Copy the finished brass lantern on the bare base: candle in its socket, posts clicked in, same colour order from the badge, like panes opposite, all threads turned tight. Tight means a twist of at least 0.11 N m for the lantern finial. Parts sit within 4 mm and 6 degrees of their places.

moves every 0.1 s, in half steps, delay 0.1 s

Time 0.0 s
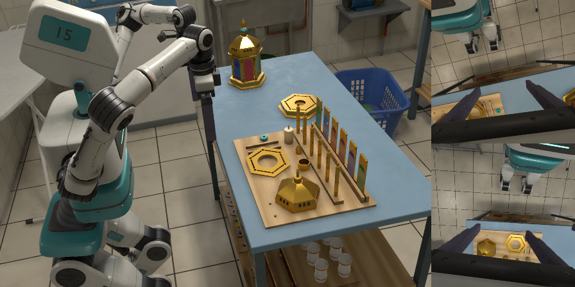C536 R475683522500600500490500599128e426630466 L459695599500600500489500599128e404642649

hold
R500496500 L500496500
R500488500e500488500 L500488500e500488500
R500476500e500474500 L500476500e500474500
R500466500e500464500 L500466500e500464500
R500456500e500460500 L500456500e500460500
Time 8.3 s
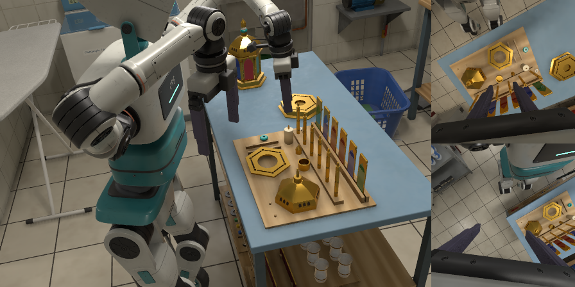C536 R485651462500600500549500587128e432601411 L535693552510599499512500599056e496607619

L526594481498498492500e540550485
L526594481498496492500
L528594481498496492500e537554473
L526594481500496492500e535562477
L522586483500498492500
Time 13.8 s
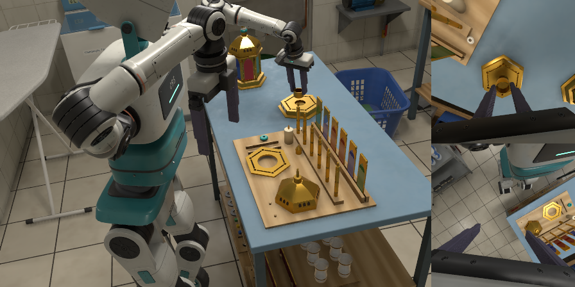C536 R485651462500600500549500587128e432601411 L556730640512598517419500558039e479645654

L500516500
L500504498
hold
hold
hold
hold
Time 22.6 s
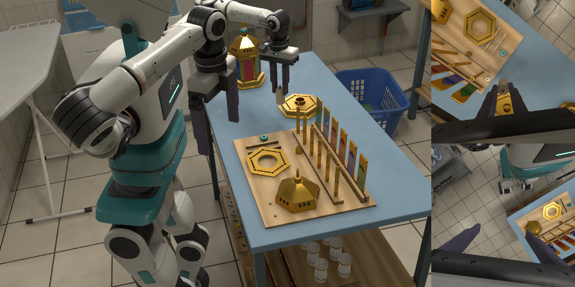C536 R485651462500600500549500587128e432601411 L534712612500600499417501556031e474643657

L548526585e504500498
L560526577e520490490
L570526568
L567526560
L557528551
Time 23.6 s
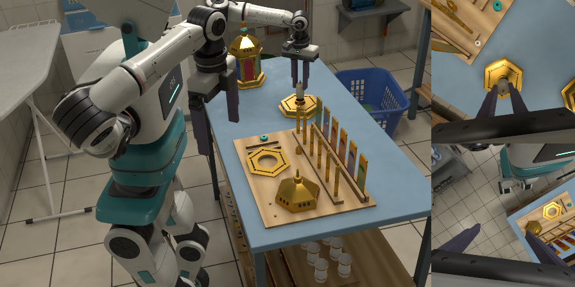C536 R485651462500600500549500587128e432601411 L556725640500600500417500556031e483644652

hold
hold
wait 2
L500506500
L500514500
L500518500
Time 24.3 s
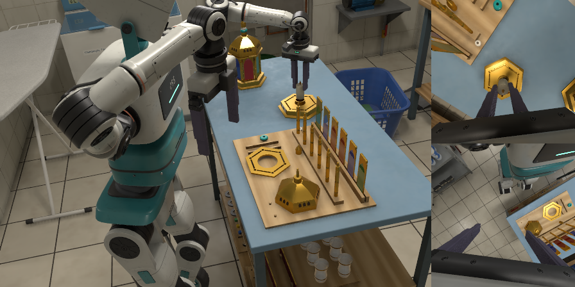C536 R485651462500600500549500587128e432601411 L556726640500600500417500556031e483644652

L500518500
L500510500
hold
hold
L500510500
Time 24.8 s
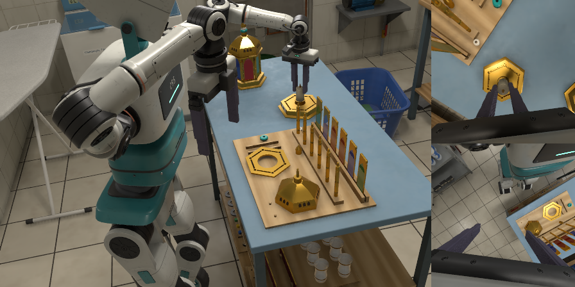C536 R485651462500600500549500587128e432601411 L556729640500600500417500556031e483645652

L500520500
L500520500
L500514500
L500508500
hold
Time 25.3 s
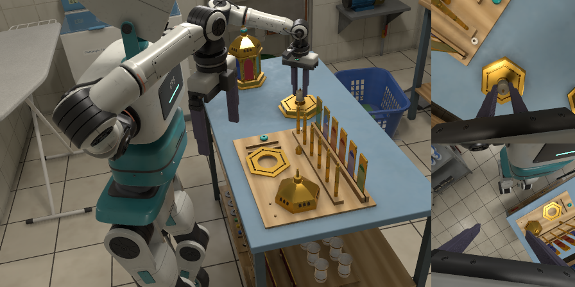C536 R485651462500600500549500587128e432601411 L556733640500600500417500556031e484646651

L500500498
hold
L500500500500500500517
hold
hold
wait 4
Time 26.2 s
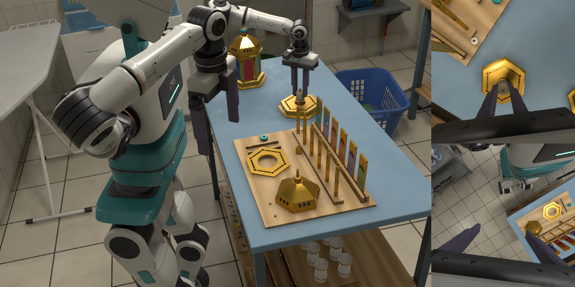C536 R485651462500600500549500587128e432601411 L556733640500600500417500556031e484646651

hold
hold
hold
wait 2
L500490500
L500474500500500500497
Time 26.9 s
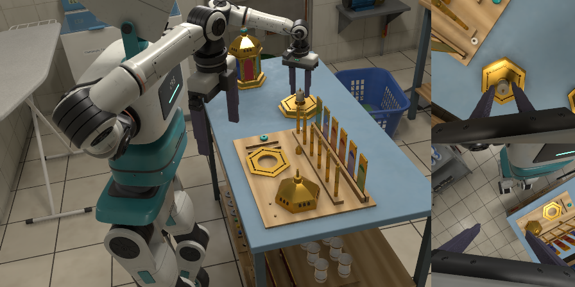C536 R485651462500600500549500587128e432601411 L556733640500600500417500556048e484646651

L500450498
L498432494
L493430468
L490438436500500500497
L488450416500500502497e506476492
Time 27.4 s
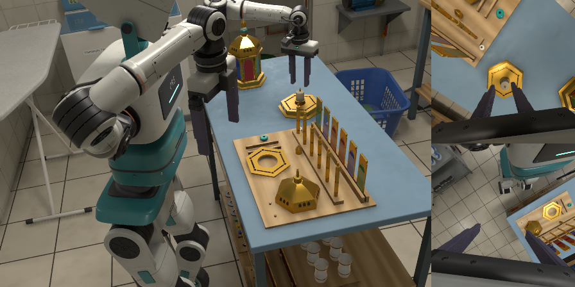C536 R485651462500600500549500587128e432601411 L555717635501600500417501556044e482643652

L486462410500500502497e512474488
L486470406500500500497
L484476404500500502497
L484478404498500502497
L486480404498500500497
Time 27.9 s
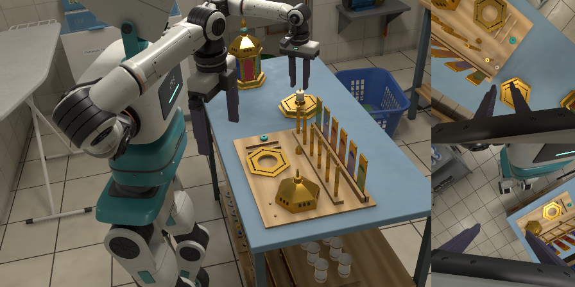C536 R485651462500600500549500587128e432601411 L551707610500600501417500556036e486638649

L486484412498500500497
L488490424498500500497
L493502452498500500497e518486480
L495512478e508492490
L498510494e502500498
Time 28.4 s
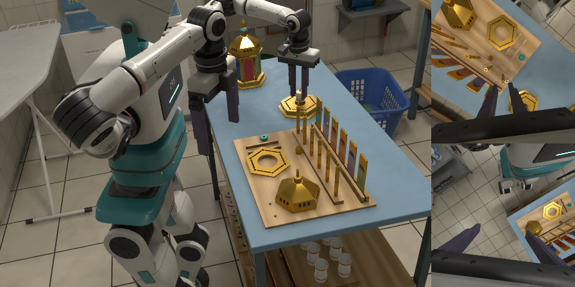C536 R485651462500600500549500587128e432601411 L548705590500600500417500556030e492634642

Le502504500
hold
hold
hold
L500510500
L500520500
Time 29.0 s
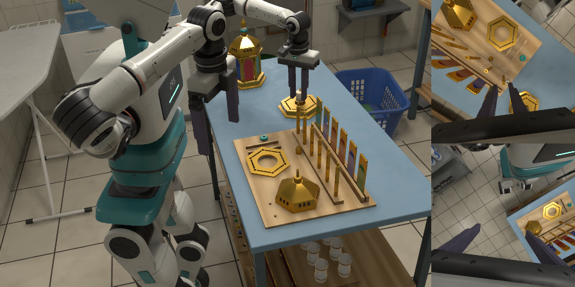C536 R485651462500600500549500587128e432601411 L547706590501600500417501556030e493634642

L498532502502500502500
L498542500
L500548500
L500546500
L500534500
